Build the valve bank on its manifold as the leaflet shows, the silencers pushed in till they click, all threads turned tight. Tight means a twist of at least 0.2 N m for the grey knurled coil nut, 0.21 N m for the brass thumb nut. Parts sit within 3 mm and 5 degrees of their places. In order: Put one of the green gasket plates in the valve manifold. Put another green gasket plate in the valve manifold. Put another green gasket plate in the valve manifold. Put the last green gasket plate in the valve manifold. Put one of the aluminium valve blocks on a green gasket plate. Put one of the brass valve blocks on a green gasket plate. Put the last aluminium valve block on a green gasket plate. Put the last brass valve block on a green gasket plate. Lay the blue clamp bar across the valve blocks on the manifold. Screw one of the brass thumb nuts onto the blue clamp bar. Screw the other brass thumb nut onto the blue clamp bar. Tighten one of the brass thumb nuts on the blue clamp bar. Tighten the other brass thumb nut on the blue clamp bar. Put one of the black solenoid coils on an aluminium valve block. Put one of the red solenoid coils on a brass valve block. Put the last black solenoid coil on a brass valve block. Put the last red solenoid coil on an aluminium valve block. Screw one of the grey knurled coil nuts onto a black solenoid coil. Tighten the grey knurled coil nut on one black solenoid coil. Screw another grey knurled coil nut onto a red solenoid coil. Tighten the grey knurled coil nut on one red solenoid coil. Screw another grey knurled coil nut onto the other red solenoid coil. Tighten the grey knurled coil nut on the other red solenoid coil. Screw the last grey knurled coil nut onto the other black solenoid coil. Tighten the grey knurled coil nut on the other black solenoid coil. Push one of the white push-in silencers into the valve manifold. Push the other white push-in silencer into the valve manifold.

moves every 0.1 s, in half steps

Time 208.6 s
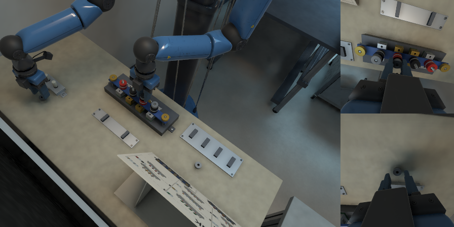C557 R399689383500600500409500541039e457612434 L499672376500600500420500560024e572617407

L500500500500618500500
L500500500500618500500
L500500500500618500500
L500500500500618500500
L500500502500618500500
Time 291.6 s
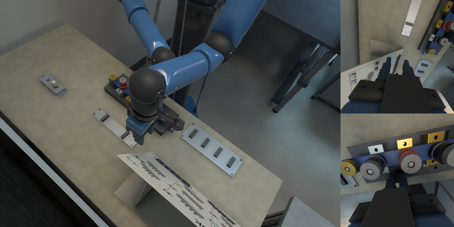C557 R513686382500600500422500563014e480617454 L501649323500600500556500583034e553609381

R502506502
R502512502
R500514502
R500518502
R502518502
hold
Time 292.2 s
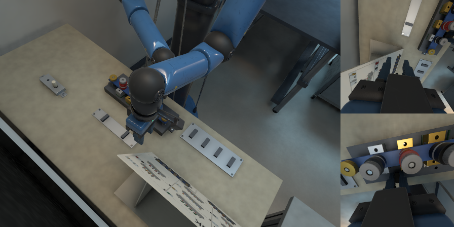C557 R513687382500600500422500563014e480617454 L501649323500600500556500583034e553609381

hold
R500510502
R500504502
R502498502
R502494502
hold
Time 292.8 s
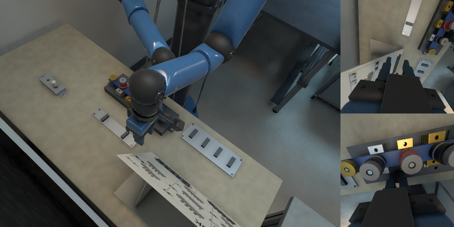C557 R513687382500600500422500563014e480617454 L501649323500600500556500583034e553609381

hold
hold
hold
R502492502500500500510
hold
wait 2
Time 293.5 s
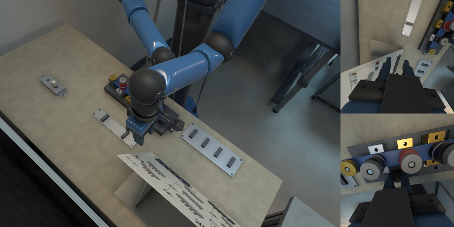C557 R513686382500600500422500563024e479617454 L501649323500600500556500583034e553609381

hold
hold
hold
hold
hold
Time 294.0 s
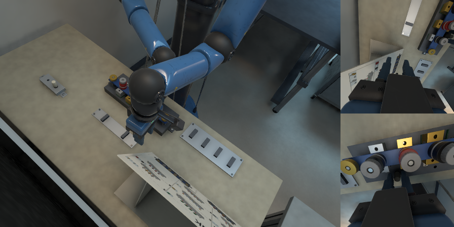C557 R513686382500600500422500563024e479617454 L501649323500600500556500583034e553609381

R500476500
R498450502
R488430503
R469420505500500500505
R441434509
